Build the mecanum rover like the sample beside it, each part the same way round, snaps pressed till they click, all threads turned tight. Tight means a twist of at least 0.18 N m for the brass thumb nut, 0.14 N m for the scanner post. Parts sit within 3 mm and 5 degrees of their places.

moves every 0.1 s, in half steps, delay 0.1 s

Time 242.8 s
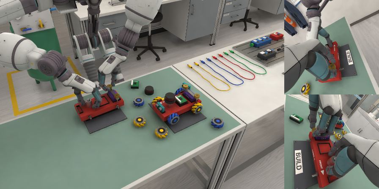C540 R433673448500600500598500482036t522530653i534587655m509587655e301593481 L454666473497600497573504568020t522464653i534423654m509424654e530520527

L500502496500580502500t502476492i498510496m499510495
Rt500494501i501507500 L504502494500588502500t502474491i499508497m499510496
L504502492502588500500t502471490i499509497m499512495
Ri501508501 L502502492502592500500t501470489i499511496m500513494
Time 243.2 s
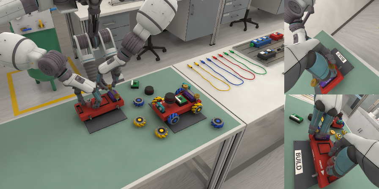C540 R434673448500600500598500482037t521529653i534587654m509587654e301593481 L455666473496600499599504514015t524461652i533426653m508424654e555548531

L500502492500596502500i498512496m500514494
Rm499500500 L500502492502574502500t499472489
Ri501507501 L498502494502536500500
Rt500494500
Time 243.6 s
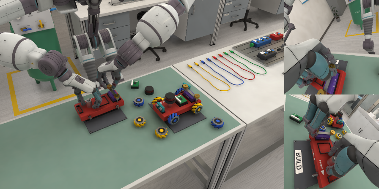C540 R433673448500600500598500482037t522530653i534587654m509587654e301593481 L455666473495600501593505464014t525460653i533426653m509424654e554564526

hold
Lt498474490m499513494
L498500496500496500500t499487496i499506498m500507497
L498500496500490500500t500501500i500500501m500501500
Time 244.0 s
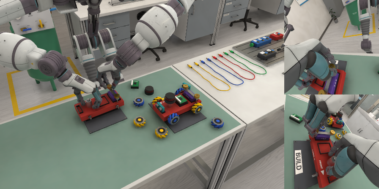C540 R434673448500600500598500482037t521529653i534587654m508587654e301593481 L455666473495600501593505464015t524461653i533426653m508424654e554564526

Rm501500500 L498502496500464500500i500499500m500499500
Ri501507502 L500502496500428498500i500499500
Rm501500501 L500502498500410500500t500499500i500499499m500499500
Rt500496502 L498500500500410502500t500501500i500499500m500498500
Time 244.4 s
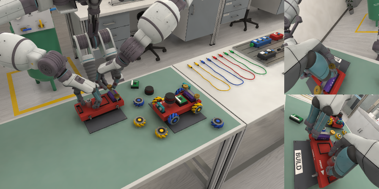C540 R434673448501600500598499482037t521529653i534586654m509587654e301593481 L455666473496600499600504508019t524463653i534423654m509423654e556552531

L496500500500414502500t500504500i500495500m500494500
L496500498500416500500t499507500i500491500m500492500
Rt500496501i501508501 L498502498500418500500t498507499i500493500
L504502498498442498500t498504500
